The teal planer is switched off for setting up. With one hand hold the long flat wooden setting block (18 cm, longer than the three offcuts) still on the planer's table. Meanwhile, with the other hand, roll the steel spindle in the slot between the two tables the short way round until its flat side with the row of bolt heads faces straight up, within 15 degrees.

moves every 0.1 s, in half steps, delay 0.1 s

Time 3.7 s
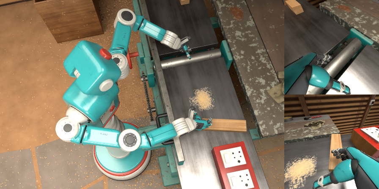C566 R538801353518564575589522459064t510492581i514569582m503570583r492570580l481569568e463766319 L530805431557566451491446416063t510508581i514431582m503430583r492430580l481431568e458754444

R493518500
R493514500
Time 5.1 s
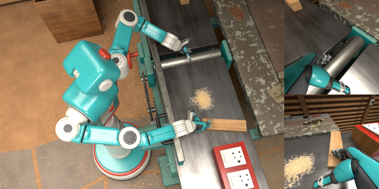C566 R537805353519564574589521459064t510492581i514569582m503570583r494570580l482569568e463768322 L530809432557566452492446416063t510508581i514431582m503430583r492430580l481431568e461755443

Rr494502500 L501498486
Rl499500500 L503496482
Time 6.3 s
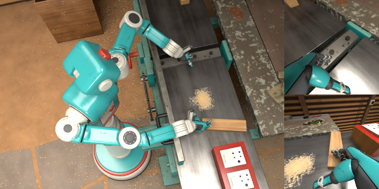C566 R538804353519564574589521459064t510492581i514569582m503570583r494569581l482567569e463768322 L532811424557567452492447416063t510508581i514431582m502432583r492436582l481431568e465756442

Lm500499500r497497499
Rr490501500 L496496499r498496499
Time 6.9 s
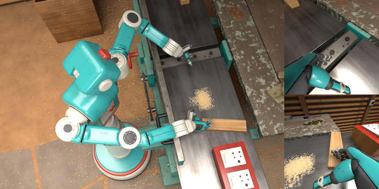C566 R537804353519564574589520459064t510492581i514569582m503570583r493570580l482567568e463768322 L531809424557566452492446416063t510508581i514431582m502430583r490431581l481431568e464756443

R490460497 L486436495r502499500e476498505
R485442497r499500500 L477426491
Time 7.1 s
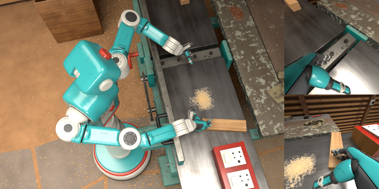C566 R538803353519564574589521459064t510492581i514569582m503570583r486571580l481567568e463767320 L531804424557566452492446416063t510508581i514431582m502430583r490429580l481431568e462756443

R478430496r504499500 L467426488
R471428496r505499500 L462430485
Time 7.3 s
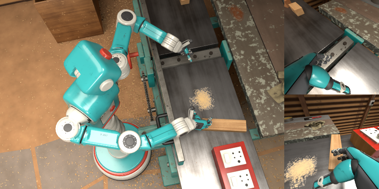C566 R537797353519564575589522459064t510492581i514569582m503570583r485571580l480567569e463764316 L529797423557566452492446416063t510508581i514431582m502430583r492429580l481431567e459755444

R467434494r504499500 L462440485
R466444493r503500500 L466454485
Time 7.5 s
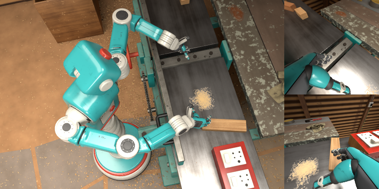C566 R535790352519564575589522459064t510492581i514569582m503570583r489570580l481567568e463760311 L526789422558566452492446416063t510508581i514431582m502430583r492429580l481431567e455754444

R472458494 L475470490
R480472498 L483480493
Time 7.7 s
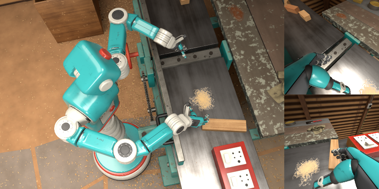C566 R531784352519564575589522459064t510492581i514569582m503570583r491570580l482568568e461756306 L522784420558566452492446416063t510508581i514431582m502430583r492429580l481431567e452753444

R488486499
L496496499
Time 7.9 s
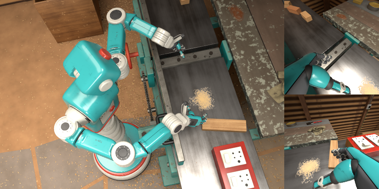C566 R530781351519564575589522459064t510492581i514569582m503570583r492570580l482568568e461755304 L521782419558566452492446416063t510508581i514431582m502430583r492429580l481431567e451752444

hold
hold
hold
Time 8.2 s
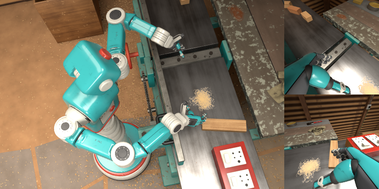C566 R529780351518564575589522459064t510492581i514569582m503570583r492570580l482568568e460754304 L520782419557566452492446416063t510508581i514431582m502430583r492429580l481431567e451752444

hold
R493498500
hold
R493498500
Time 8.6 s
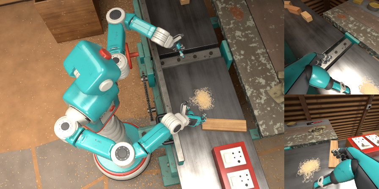C566 R529780351518564575589522459064t510492581i514569582m503570583r492570580l482568568e460754303 L520782419558566452492446416063t510508581i514431582m502430583r492429580l481431567e451752444

hold
hold
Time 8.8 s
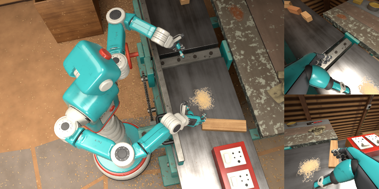C566 R529780351518564575589522459064t510492581i514569582m503570583r492570580l482568568e460754303 L520782419558566452492446416063t510508581i514431582m502430583r492429580l481431567e451752444

hold
hold
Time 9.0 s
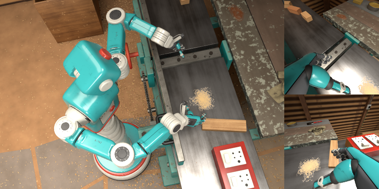C566 R529780351518564575589522459064t510492581i514569582m503570583r492570580l482568568e460754303 L520782419558566452492446416063t510508581i514431582m502430583r492429580l481431567e451752444

hold
hold
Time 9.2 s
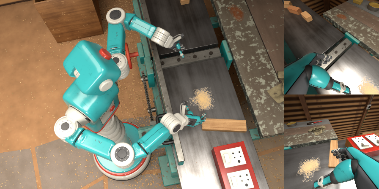C566 R529780351518564575589522459064t510492581i514569582m503570583r492570580l482568568e460754303 L520782419558566452492446416063t510508581i514431582m502430583r492429580l481431567e451752444

hold
hold
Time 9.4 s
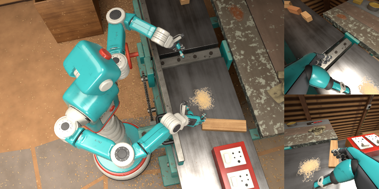C566 R529780351518564575589522459064t510492581i514569582m503570583r492570580l482568568e460754303 L520782419558566452492446416063t510508581i514431582m502430583r492429580l481431567e451752444

hold
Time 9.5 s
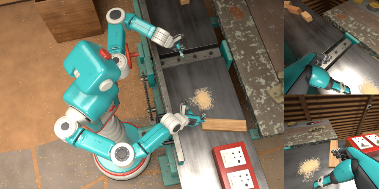C566 R529780351518564575589522459064t510492581i514569582m503570583r492570580l482568568e460754303 L520782419558566452492446416063t510508581i514431582m502430583r492429580l481431567e451752444

hold
hold
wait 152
done
